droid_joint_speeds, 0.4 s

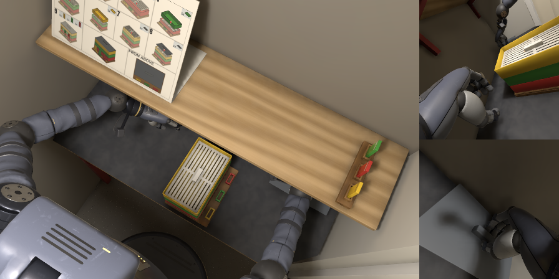R joints 31 18 -25 45 9 -35 12, 641 -336 767, 0 -21 -98, 100 2 0, 11, tips 16 37 123, 22 63 124, 4 63 122, -13 72 121, -27 74 110. L joints 34 45 -58 77 117 -37 -78, 536 179 882, 14 -31 -94, -40 85 -34, 37, tips 15 -21 124, 21 -73 125, 4 -73 125, -13 -73 122, -28 -75 109. Torso joints 840. Base. Camera 160 -166 2115, 31 16 -94, 51 -86 3

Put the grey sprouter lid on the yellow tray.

[-0.23, 0.13, 0.02, 0.52, 0.02, -0.24, 0.02, 1.00, 0.000, 0.000, 0.000, 0.000, 0.000, 0.000, 0.000, 0.000, 0.000, 0.000, 0.000, 0.000, 0.000, 0.000, 0.000, 0.00, 0.00, 0.00, 0.00, 0.00, 0.00, 0.00, 0.61, 0.000, 0.000, 0.000, 0.000, 0.000, 0.000, 0.000, 0.000, 0.000, 0.000, 0.000, 0.000, 0.000, 0.000, 0.000, 0.000, 0.000, 0.000, 0.000]
